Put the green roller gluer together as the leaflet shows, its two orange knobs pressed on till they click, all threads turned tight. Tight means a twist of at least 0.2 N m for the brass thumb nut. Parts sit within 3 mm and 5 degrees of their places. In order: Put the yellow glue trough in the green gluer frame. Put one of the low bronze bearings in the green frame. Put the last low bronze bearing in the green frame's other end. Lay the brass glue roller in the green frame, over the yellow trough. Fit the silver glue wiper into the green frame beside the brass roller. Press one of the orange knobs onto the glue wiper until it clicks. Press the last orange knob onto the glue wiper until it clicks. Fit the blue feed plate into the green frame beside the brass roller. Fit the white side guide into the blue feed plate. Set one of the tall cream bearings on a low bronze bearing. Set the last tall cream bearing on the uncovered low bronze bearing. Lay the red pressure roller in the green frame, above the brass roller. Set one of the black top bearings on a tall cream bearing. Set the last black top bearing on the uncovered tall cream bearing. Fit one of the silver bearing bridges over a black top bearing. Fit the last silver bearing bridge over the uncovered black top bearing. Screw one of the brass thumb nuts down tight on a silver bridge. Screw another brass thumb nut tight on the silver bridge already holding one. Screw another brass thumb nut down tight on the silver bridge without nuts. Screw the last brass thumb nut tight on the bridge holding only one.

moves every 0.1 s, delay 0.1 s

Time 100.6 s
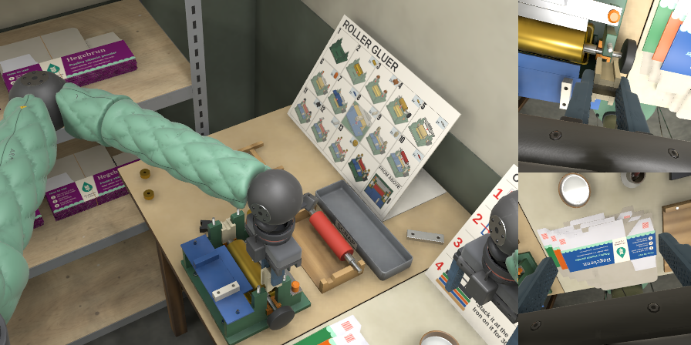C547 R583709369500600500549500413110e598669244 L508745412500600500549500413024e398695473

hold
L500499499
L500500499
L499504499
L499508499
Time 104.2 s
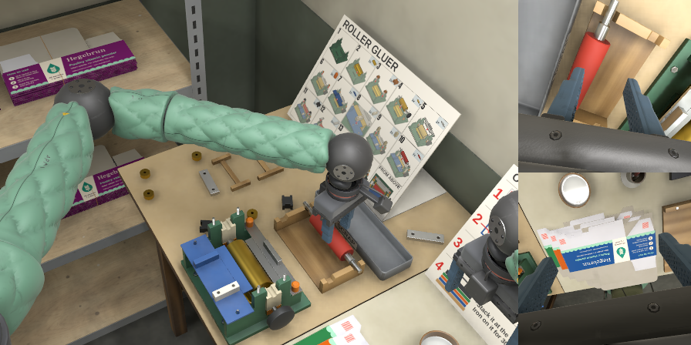C547 R583709369500600500549500413110e598670244 L543759448500600500422499437044e419699472

hold
hold
L499498499
L500501499
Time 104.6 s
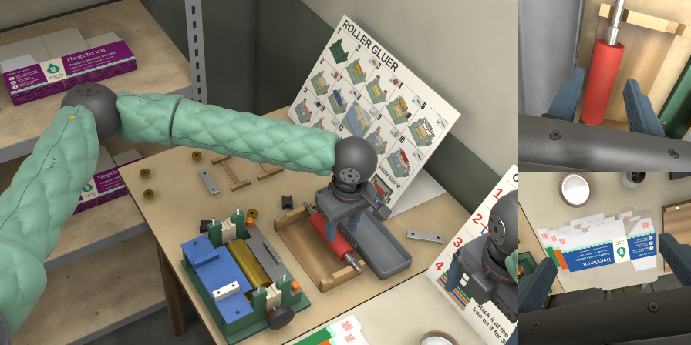C547 R583708369500600500549500413110e598669244 L545763451500600500413500451044e420700472

L500511499
L500521498
L499524498
L499521499500500500500
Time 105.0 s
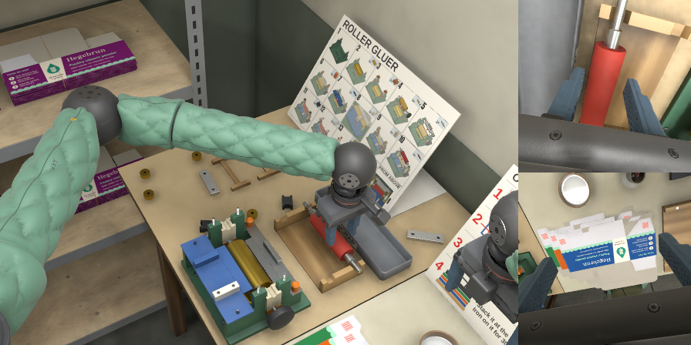C547 R583709369500600500549500413110e598670244 L545768451500600500413500451044e420702472

L499514499
L500507498e509504498
Le507499499
hold
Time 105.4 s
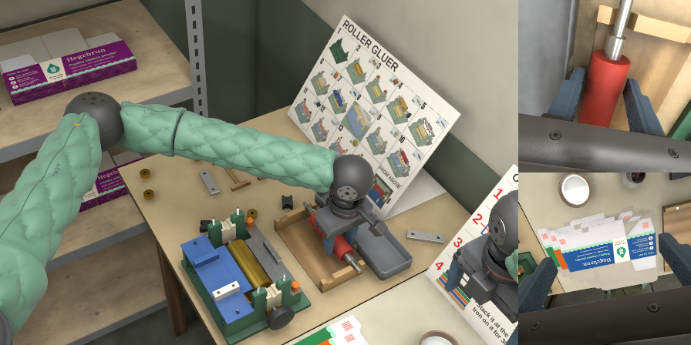C547 R583708369500600500549500413110e598669244 L545775451500600500413500451044e421705471

hold
L499498499500500500460
L499498499500500500460
L499498499500500500460
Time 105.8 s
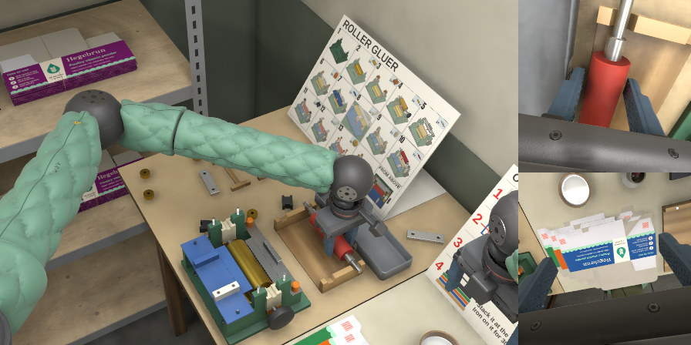C547 R583709369500600500549500413110e598669244 L545775451500600500413500451044e421704472

L499498499500500500462
hold
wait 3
L500487498
L497475497
